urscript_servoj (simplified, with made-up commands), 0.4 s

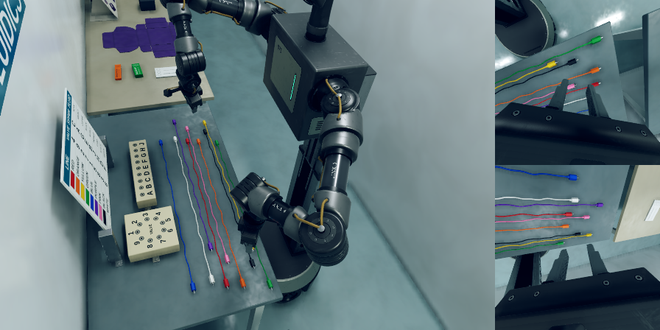R joints 112 10 -134 122 -66 10 -3, 404 -243 259, -9 -38 -92, 27 -90 35, 36. L joints 66 62 -89 129 -83 -22 123, 338 378 158, 0 4 -100, 56 83 3, 35. Torso joints 921. Base. Camera 596 909 1155, -26 -63 -73, -95 30 8
right: servoj([1.9511, 0.1775, -2.3423, 2.1356, -1.1542, 0.1679, -0.0521])
right: rq_move(171)
left: servoj([1.1537, 1.0825, -1.5588, 2.2600, -1.4520, -0.3885, 2.1399])
left: rq_move(174)
set_torso([0.921])
set_base([0.000, 0.000, 0.0000])

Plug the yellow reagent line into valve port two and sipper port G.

right: servoj([1.7449, 0.2203, -2.4876, 2.1435, -1.2072, -0.0989, 0.7865])
right: rq_move(202)
left: servoj([1.3465, 0.6132, -2.0794, 2.1645, -1.4801, -0.4436, 2.1366])
left: rq_move(202)
set_base([0.000, 0.000, 0.0003])
